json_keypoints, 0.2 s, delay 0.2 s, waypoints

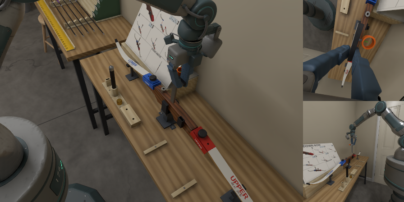R 621 105 334, 0 0 -100, 95 32 0, 11. Base. Camera 389 -381 843, 17 63 -76, 97 -23 3
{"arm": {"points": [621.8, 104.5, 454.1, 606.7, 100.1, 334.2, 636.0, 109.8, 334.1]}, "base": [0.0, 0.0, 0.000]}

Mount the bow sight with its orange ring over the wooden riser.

{"arm": {"points": [648.9, 58.6, 421.4, 639.1, 55.0, 301.4, 658.0, 61.5, 301.3]}, "base": [0.6, -0.4, -0.001]}
